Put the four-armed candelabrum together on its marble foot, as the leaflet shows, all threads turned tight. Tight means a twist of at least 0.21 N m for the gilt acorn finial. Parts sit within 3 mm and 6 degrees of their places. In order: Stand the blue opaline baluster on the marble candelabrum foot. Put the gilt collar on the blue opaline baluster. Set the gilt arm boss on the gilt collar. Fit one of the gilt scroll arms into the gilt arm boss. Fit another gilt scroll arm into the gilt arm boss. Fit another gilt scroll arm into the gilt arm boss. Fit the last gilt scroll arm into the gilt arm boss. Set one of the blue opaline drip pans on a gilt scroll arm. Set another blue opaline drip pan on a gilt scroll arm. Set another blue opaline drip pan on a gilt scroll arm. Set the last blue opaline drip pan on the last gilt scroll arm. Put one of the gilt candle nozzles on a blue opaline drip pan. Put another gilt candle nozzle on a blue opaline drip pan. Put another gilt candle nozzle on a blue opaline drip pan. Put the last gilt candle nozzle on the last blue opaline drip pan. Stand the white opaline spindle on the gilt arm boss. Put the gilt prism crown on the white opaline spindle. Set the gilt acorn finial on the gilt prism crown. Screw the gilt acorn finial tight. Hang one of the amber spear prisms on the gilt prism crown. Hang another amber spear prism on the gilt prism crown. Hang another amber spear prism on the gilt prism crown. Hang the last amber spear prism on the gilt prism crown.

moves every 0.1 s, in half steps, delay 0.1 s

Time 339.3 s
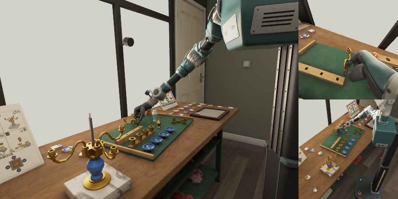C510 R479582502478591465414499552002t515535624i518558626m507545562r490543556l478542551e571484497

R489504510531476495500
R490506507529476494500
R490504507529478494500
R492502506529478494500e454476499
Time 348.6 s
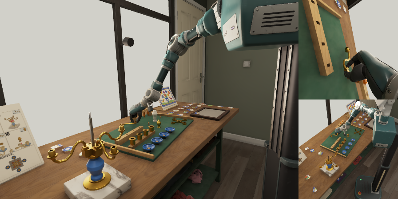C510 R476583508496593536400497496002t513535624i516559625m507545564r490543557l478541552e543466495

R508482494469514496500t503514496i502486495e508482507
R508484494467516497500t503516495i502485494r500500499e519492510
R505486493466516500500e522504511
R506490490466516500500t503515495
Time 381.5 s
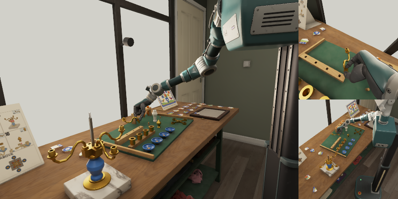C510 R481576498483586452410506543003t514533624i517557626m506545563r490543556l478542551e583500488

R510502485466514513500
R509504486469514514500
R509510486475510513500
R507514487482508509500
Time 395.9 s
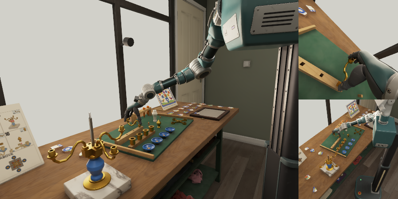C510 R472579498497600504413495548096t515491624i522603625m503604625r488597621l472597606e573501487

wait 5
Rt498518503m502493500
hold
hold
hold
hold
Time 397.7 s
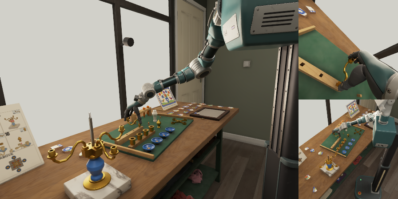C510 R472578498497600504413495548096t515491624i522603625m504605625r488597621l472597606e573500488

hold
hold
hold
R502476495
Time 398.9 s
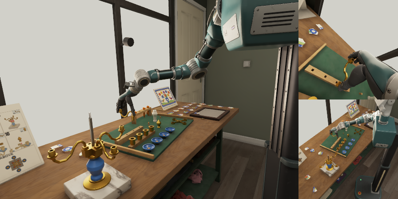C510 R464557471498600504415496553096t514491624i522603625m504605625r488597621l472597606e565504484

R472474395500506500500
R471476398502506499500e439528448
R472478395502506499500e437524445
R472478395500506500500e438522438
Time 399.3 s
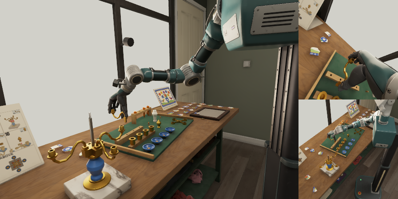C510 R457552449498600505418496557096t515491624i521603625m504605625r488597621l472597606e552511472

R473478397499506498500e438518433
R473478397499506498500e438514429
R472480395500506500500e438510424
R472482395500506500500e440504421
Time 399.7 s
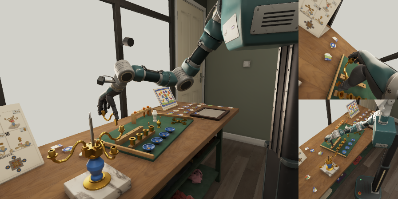C510 R451548427499600505421496561096t515491624i521603625m504605625r488597621l472597606e538514457

R473482397502506499500e442500420
R475484396502506499500e445494416
R474488394500506500500e450490413
R476490393500504500500e455486411
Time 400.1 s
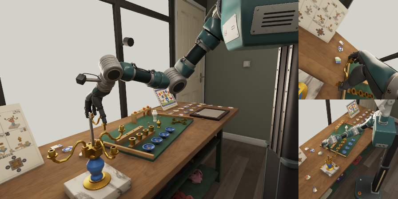C510 R444545405500600506424496565096t515491624i521603625m504605625r488597621l472597606e526513439

R478494398500504500500e462482414
R486502417e471484432
R493508440e479484457
R499506469e487488480
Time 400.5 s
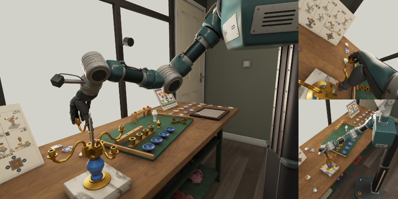C510 R440545387500600506425496566096t515491624i521603625m504605625r488597621l472597606e520510424

R500500491
hold
hold
Rt499518503m502492501
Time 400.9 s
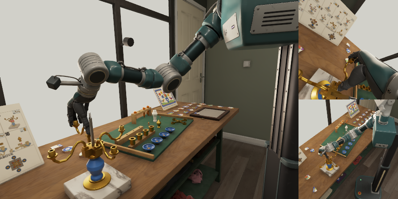C510 R440545386500600506425496566096t515491624i521603625m504605625r488597621l472597606e519509424

hold
hold
R502500499
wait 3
R499486503e489488508
R497478504e479478516
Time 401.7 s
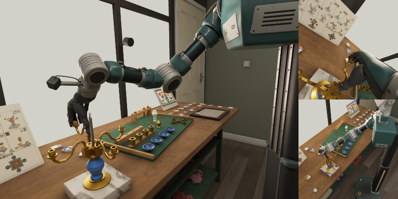C510 R440545386500600506425497566096t514491624i521603625m504605625r488597621l472597606e518508425

R500492500e487486509
R506512495499500498500
R508514494
hold
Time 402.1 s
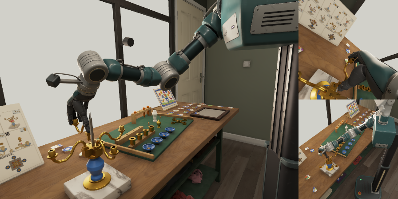C510 R440545386501600505425497566096t514491624i521603625m504605625r488597621l472597606e517507426

hold
R502498499
hold
R501504497503500501500
R501510497504500500500
R501514497
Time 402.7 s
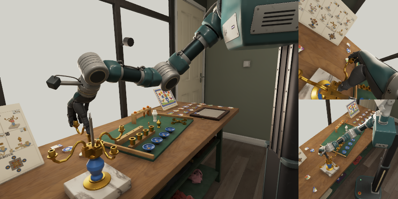C510 R440546386501600506425496566096t514491624i521603625m504605625r488597621l472597606e517507425

R502514499
R502516499
R502518499
R504516498
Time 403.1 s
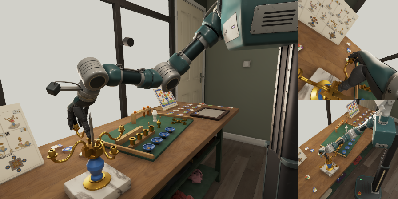C510 R440550386501600507425496566096t514491624i521603625m504605625r488597621l472597606e518508424

R504514498
hold
hold
R502502499t500513503i499492502m501494501
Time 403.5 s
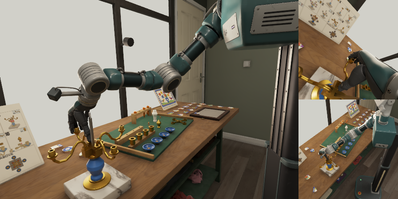C510 R440552386501600507425496566096t514491624i521603625m504605625r488597621l472597606e519509424

Rt500504501i500497501m500498500
Rt500499500i500501500m500501500r500501500
Rt500499500i500501500m500501500r500502500l500501499
Rt500499500i499501500m500502500r500503500l500502499
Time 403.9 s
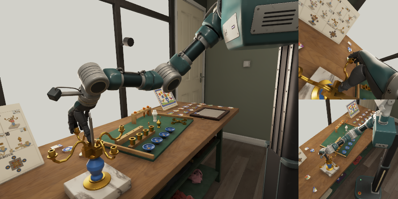C510 R440552386501600507425496566096t514489623i522605624m503606625r488598621l472597606e519509424

Rt500499500i499501500m500502500r500503500l500503499
Rt500497499i500503499m501504498r500504500l500503498
Ri500503499
Rm500501499
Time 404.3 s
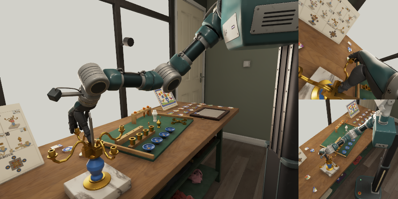C510 R440552386501600507425496566096t514486623i521608623m504610623r488602622l473598606e519509424

Rm500498501r500503500l499505497
Ri500499500r500506499l499507496
R500494500t501501500m500498501l499507496
R495470503m500499501r500502500l500505497
R490448512l499504497
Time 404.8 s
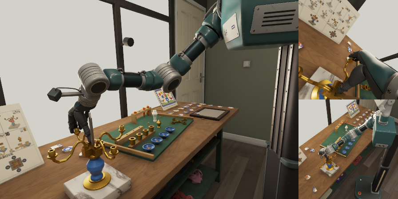C510 R440552386501600507425496566096t515486622i521607623m504608624r488608621l472601604e518508424

R500456530
R511478542500502500500l499504498e501498540
R511492530
R506496511
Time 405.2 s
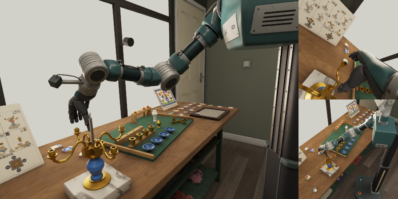C510 R440544393501600507425496567096t515487622i521607623m504608625r488608621l472603603e518507431

hold
hold
hold
hold
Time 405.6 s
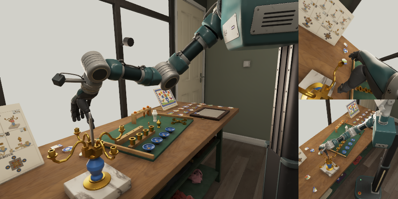C510 R440544393501600507425496567096t515487622i521607623m504608625r488608621l472605602e518507431

hold
Ri500499501
Ri501499501r500489501l500498501
Rt500501501i502499501m501499500r500457495l502477507
Rm502499501r502437467l506446496
Ri502499500m502499500r502451448l507439468
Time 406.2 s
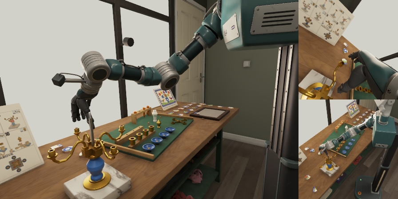C510 R440544393501600507425496567096t515487623i522606624m504607625r487575620l473589608e518507431

Rr502480455l504463453
Rl502490465
Rl500501486
Rr500500498
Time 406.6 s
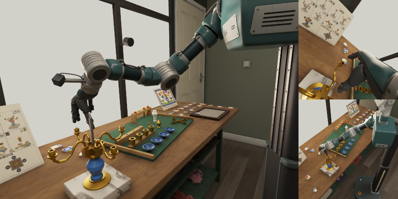C510 R440544393501600507425496567096t515488623i524602626m506606625r490540568l478538562e518507431

Ri500502499m500499500l501500498
R507496514t500506501i500497499m500493500l501500499
R517492541500502500500t500511501i500492499m500488500
R532494569500506500500t500512501i500491499m500487500
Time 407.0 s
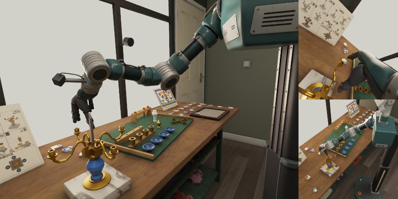C510 R441543396501600507426496567093t515492624i523598626m506602625r490540566l479539560e519508434

R545502585500510500500t500508501i500499500m500497500r500500499
R554508589498512501500t500523500i500491501m500490500r500500497l500501498
R557512587498514501500t500503500i500498500m500498500r501500500l500501500e552514574
R560516584500514500500t500513500i500491500m500491500r500500499l500500499
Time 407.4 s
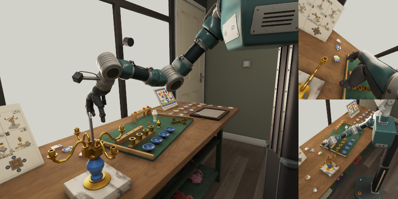C510 R450544414501600506431497572063t515511625i523589626m506590625r490540565l479539559e530512450

R562518583499514498500t500491499i500503499m500502500r500500501l500500501
R564520579499516498500
R566522578500516500500r500500501
R569524575500514500500e570498560
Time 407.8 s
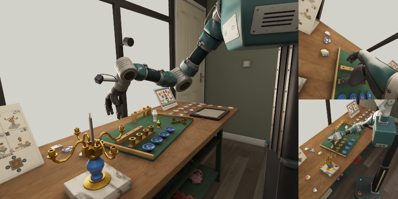C510 R464548432502600505439497579070t515505624i523590625m506590625r490540566l478539559e545514462

R570524574498514501500e573492561
R572524573498516501500e576488555
R574524572500516500500
R574526567500514500500
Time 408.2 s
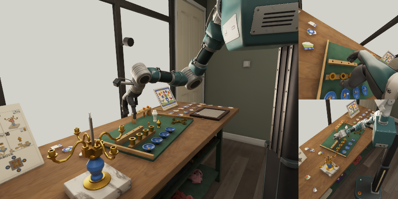C510 R480554448501600503449498586073t515503624i523591625m506591625r490540566l478539560e562512474

R576528567500514500500
R577528566498514501500
R580528562498516501500
R581530559500516500500e570454542
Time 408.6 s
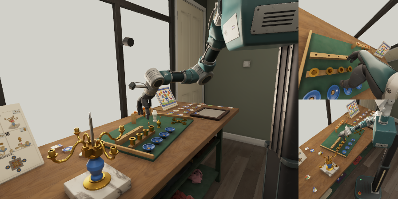C510 R496560463501600502458499591073t515503624i523591625m506591625r490540566l478539560e579506483

R582532557500514500500
R582534557499514498500
R582538554497516499500
R579546547498514501500
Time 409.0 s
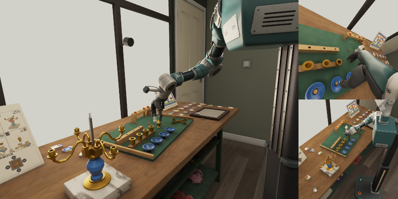C510 R514567475502600501468500595073t515503624i523591625m506591625r490540566l478539560e593495490

R573556541500512500500
R556560529500508500500
R532554515
R515538503
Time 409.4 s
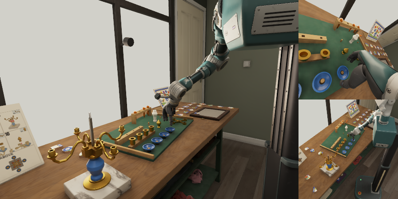C510 R528579483501600500476501597073t515503624i523591625m506591625r490540566l478539560e599492491

R504516500
hold
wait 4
R499498498
hold
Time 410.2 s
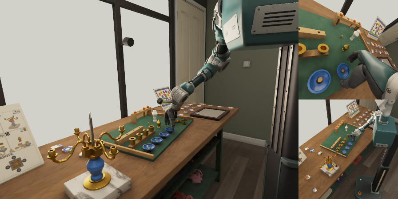C510 R529582483501600500475501597073t515503624i523591625m506591625r490540566l478539560e600493490

hold
R501500497
R501510497
R500522496502502499500
R501524497e494514492
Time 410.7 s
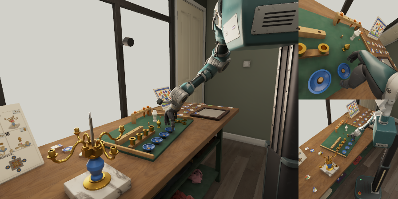C510 R529585483501600500476500597073t515503624i523591625m506591625r490540566l478539560e599495489

R501520497
hold
R501504497
hold
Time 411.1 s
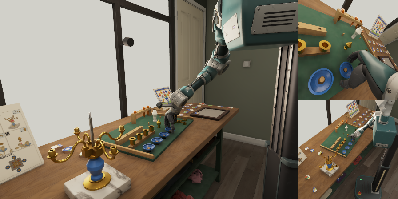C510 R529588483502600500476500597073t515503624i523591625m506591625r490540566l478539560e599497488

hold
Rt500505500i500495500m500497500
Rt500510500i500490500m500491500
Rt500513500i500487500m500488500
Rt500505500i500494500m500489500
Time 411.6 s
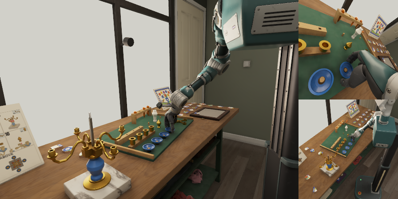C510 R528588483502600500476500597055t515512624i523581625m506582625r490540566l478539560e599497488

Rt500499500i500495500m500495500
Rt500503500i500499500m501500500
Rt500511499i500497500m500499499r500500498l501500498
Rt501517498i500495500m500497499r500500497
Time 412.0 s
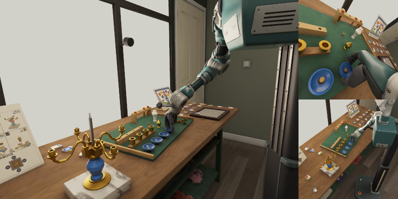C510 R528588483502600500476500597052t515513624i524579625m506580625r490540565l479539559e599497488

Ri499494500m500495499r500500497l501500497
Rt501514499i499491499m500492499r500500497
Ri499490499r500500497l501500498
Rr500500497l500500498
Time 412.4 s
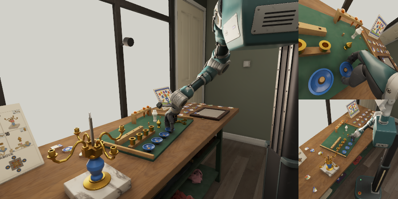C510 R528588483502600500476500597050t515514624i524579625m506580625r490540561l479540556e599497488

Rt501515498r500500497l500500498
R501494497
R499474498i499492499r500501498l500501498
R493450495500498500500
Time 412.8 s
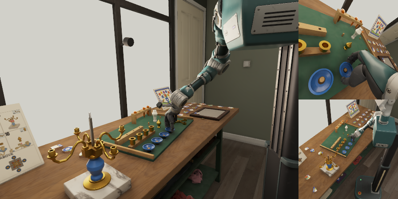C510 R528586483502600500476500597050t515514624i524578625m506579625r490540559l479540554e599496488

R470434482500492500500
R446430470500486500500r500501498l500501498
R429438458500476500500
R422450451500468500500
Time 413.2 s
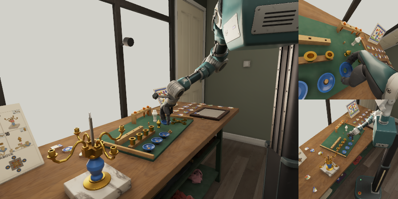C510 R518572478501600500466500594050t515514624i524578625m506579625r490541556l478541551e595494490

R423458448500464500500t502516498r499502499
R425462447500462500500
R427466443500462500500e453514496
R428468441498462501500
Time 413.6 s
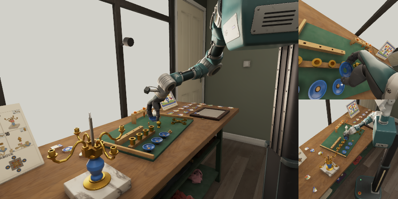C510 R501564467502600501442501581050t516514624i524578625m506579625r490543556l478541551e585499489

R429468438498462501500
R433470436500462500500
R435470432500462500500
R435470432499462498500
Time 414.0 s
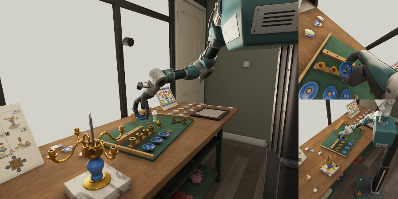C510 R486558454502600501421501561050t516514624i524578625m506579625r490543556l478541551e573503485

R436470430500464500500
R440470428498464501500
R443470426498462501500
R443470426500462500500e437498479
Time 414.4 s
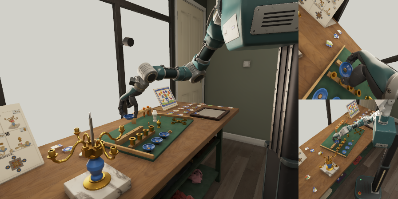C510 R472551439503600501407502537050t516514624i524578625m506579625r490543556l478541551e560506480

R446472422500462500500
R447474421500462500500
R450474418500462500500
R452474417500464500500
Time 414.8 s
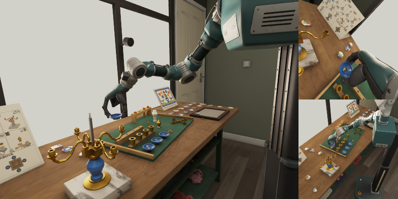C510 R459546423503600502400503509050t516514624i524578625m506579625r490543556l478541551e545506473

R455474415499464498500
R457476414497462499500
R459478413498462501500
R461478412500462500500
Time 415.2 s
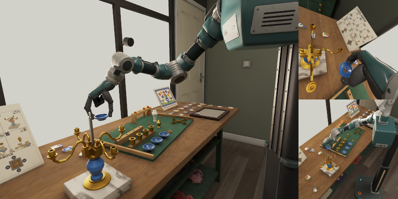C510 R449541405504600502402504481050t516514624i524578625m506579625r490543556l478541551e532504464

R464478410500462500500e439478453
R467482407500464500500e442476449
R470486408500464500500
R470486405498462501500
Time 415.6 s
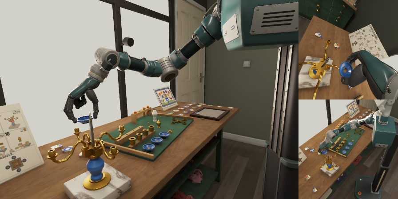C510 R441538386504600503411505455050t516514624i524578625m506579625r490543556l478541551e519500452

R474490403498462501500
R478496401500464500500
R482506397501470502500
R486514399501478502500
